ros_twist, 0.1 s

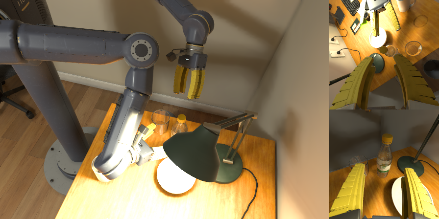R 560 -298 907, 66 62 -42, 68 -73 0, 93. L 636 -181 1030, -10 -57 -82, -64 66 -39, 51. Camera 547 -761 1723, 1 59 -81, 100 3 4

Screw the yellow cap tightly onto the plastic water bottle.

right_twist: {linear: {x: -0.042, y: -0.051, z: 0.037}, angular: {x: -0.24, y: 0.25, z: 0.02}}
right_gripper: {position: 0.092}
left_twist: {linear: {x: 0.011, y: 0.041, z: 0.034}, angular: {x: -0.42, y: 0.13, z: 0.01}}
left_gripper: {position: 0.050}
